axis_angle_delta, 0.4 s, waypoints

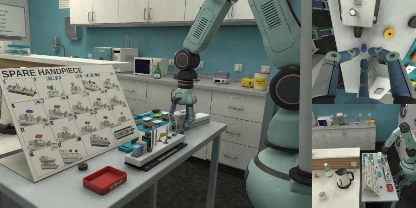R 333 -23 44, 0 -1 -100, 90 -43 1, 24, tips 0 -20 146, 17 10 147, -17 10 146. Base. Camera -75 800 327, 53 -82 -22, -83 -55 4

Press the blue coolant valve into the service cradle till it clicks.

position: 0.0 0.2 -1.4; rotation: 1.00 0.09 0.00 0.7; gripper: 2.4; thumb: 0.0 -0.1 0.0; index: 0.0 0.0 0.0; middle: 0.0 0.0 0.0
